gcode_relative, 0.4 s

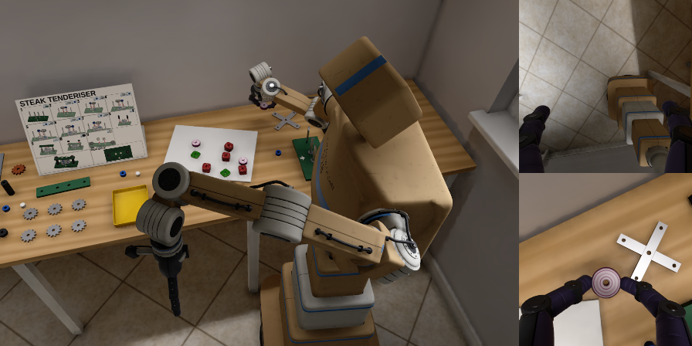R 208 -663 118, -10 -32 -94, -95 31 -1, 30, tips 0 -23 146, 0 23 146. L 483 256 438, 0 0 -100, 0 -100 0, 126, tips 0 75 146, 0 -74 147. Base. Camera 347 701 1336, -6 -63 -77, -100 8 1

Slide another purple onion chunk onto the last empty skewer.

T1 G91 G1 X-89.0 Y-36.6 Z7.6 A0.0 B-0.1 C-11.5 S14.8
T2 G91 G1 X-0.2 Y0.2 Z-0.3
